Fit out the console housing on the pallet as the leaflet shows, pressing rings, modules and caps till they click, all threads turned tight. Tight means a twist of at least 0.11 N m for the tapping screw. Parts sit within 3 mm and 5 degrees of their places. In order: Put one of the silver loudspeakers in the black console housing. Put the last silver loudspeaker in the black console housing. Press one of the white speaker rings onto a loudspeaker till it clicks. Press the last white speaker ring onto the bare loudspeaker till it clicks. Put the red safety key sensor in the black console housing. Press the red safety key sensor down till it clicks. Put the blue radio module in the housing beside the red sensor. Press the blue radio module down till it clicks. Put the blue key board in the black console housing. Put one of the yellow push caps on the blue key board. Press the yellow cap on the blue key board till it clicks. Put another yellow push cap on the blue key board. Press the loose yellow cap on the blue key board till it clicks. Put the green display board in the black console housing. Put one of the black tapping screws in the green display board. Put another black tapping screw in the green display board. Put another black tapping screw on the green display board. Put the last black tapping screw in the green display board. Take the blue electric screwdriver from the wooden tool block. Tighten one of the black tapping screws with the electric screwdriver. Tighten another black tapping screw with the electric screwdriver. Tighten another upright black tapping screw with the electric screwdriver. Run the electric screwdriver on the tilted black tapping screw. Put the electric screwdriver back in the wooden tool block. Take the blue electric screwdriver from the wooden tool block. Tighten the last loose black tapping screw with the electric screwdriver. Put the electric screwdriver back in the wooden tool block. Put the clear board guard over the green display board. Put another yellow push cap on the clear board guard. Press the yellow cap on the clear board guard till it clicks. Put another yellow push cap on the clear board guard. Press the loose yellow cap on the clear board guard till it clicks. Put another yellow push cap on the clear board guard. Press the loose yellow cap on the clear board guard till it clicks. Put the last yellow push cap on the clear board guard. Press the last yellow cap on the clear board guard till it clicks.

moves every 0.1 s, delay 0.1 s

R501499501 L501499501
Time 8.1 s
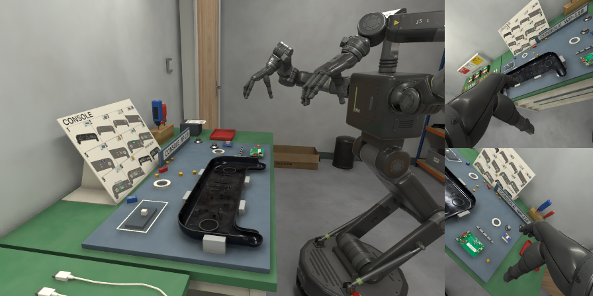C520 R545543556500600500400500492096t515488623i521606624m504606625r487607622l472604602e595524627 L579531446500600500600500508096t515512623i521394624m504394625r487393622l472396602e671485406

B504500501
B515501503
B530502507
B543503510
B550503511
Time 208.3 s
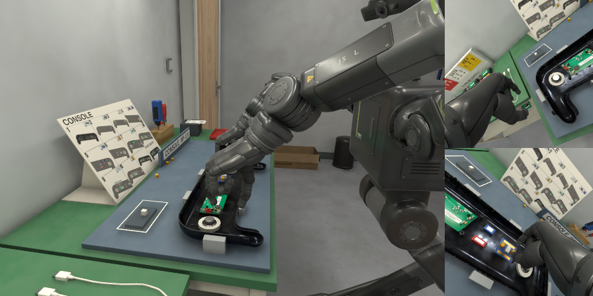C520 R508590469499600500401499510006t515532624i516561625m506544575r490540566l478539559e573528538 L506568361500600500598500483025t515481625i515426626m507456574r490460566l479461560e580483307

R516499557500502501500
R515498557
R515498558500502500500
R515498557
R515499557501502500500
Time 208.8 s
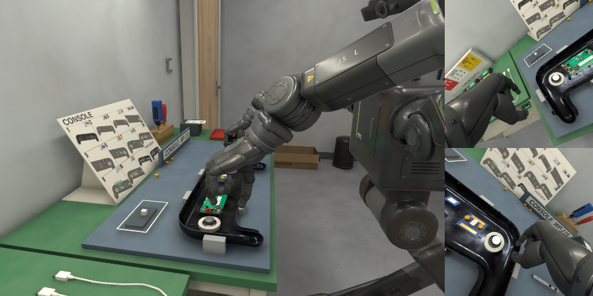C520 R515589495498600500401498513006t515532624i516561625m506544575r490540566l478539559e593530550 L506568361500600500598500483025t515481625i515426626m507456574r490460566l479461560e580483307

R515499557e549503514
R515499557500501501500e547502510
R514499557500502501500
R514499556
R512503546
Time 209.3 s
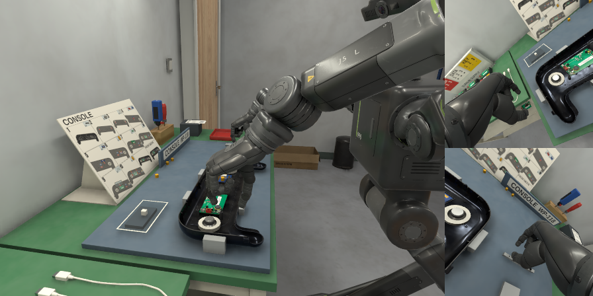C520 R522589524497600500401497515006t515532624i516561625m506544575r490540566l478539559e617532557 L506568361500600500598500483025t515481625i515426626m507456574r490460566l479461560e580483307

R507511528
R503514512
R500509503
R500502500500501500500
hold
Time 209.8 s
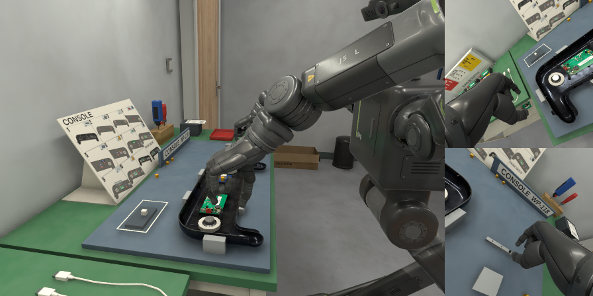C520 R526593537497600500401497516006t515532624i516561625m506544575r490540566l478539559e625534557 L506568361500600500598500483025t515481625i515426626m507456574r490460566l479461560e580483307

hold
hold
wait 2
R498499498
hold
hold
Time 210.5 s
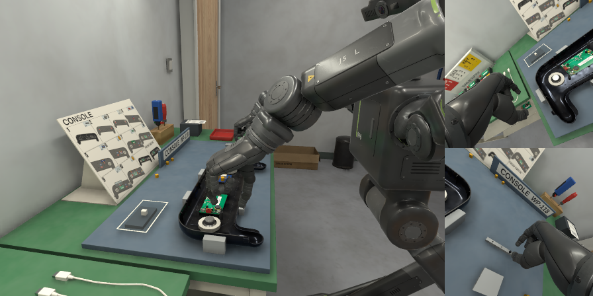C520 R525593537497600500401497517006t515532624i516561625m506544575r490540566l478539559e625534557 L506568361500600500598500483025t515481625i515426626m507456574r490460566l479461560e580483307

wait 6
R500506500
R500513500
R501517500
R501516501501500500500
R501511501
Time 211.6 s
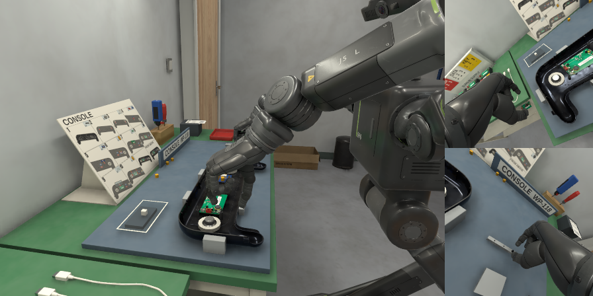C520 R525597537497600500401497517006t515532624i516561625m506544575r490540566l478539559e624534557 L506568361500600500598500483025t515481625i515426626m507456574r490460566l479461560e580483307

R500506500
R500502499
hold
hold
R500499500
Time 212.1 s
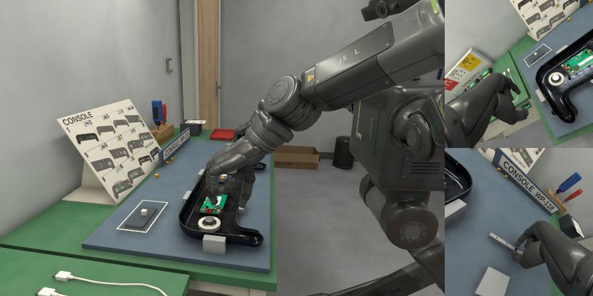C520 R526601537497600501401497517006t515532624i516561625m506544575r490540566l478539559e624535557 L506568361500600500598500483025t515481625i515426626m507456574r490460566l479461560e580483307

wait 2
Rt500504500i500496500
hold
Rt500504500i500496500
Rt500504500i500495500
Ri501496500
Rt500499500i501495500
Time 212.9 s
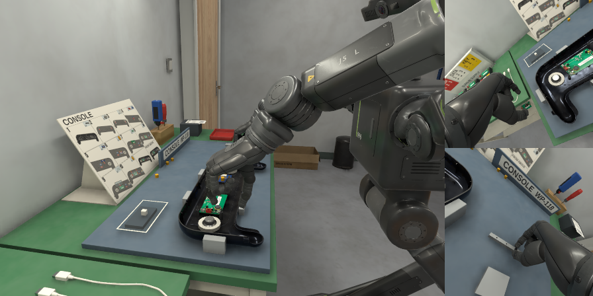C520 R526601537497600501401497517000t515536624i516556626m506544575r490540566l478539559e624535557 L506568361500600500598500483025t515481625i515426626m507456574r490460566l479461560e580483307

Rt500501499i500499499m500499499
Rr500500499l500500499
Rm500500498
hold
hold
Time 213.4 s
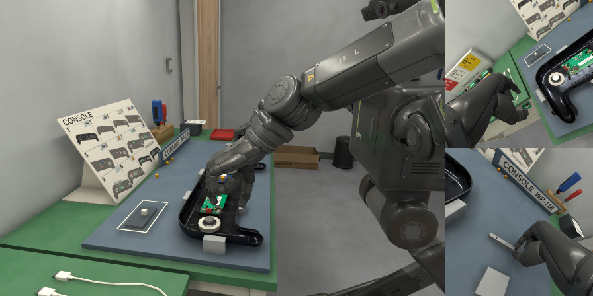C520 R525601537497600501401497517000t515536624i516556625m506544573r490540565l478539559e624535557 L506568361500600500598500483025t515481625i515426626m507456574r490460566l479461560e580483307

R500497500
R500496500
R500495499
R500496499
hold
hold
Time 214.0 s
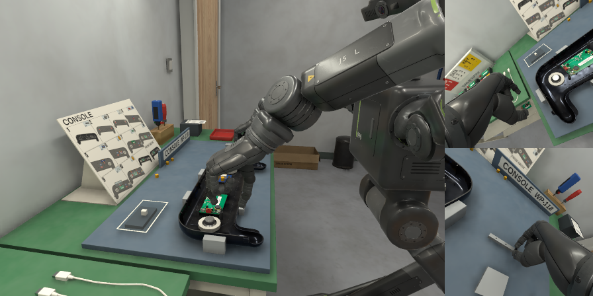C520 R526600537497600501401497517000t515536624i516556625m506544573r490540565l478539558e624535557 L506568361500600500598500483025t515481625i515426626m507456574r490460566l479461560e580483307

hold
hold
Rt501501500
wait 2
R500497500t500501500
R500494499
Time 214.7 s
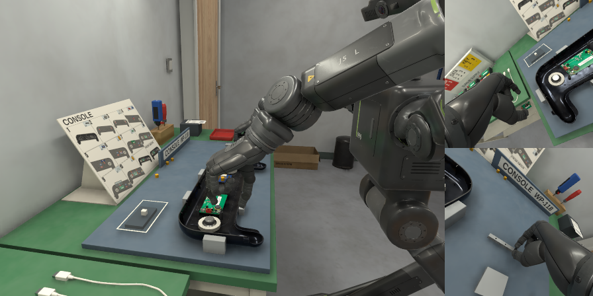C520 R526599537497600501401497517000t516536624i516556625m506544573r490540565l478539558e624535557 L506568361500600500598500483025t515481625i515426626m507456574r490460566l479461560e580483307

R500485497
R499476492
R496468480
R494468467
R491478455500499500500e473491498
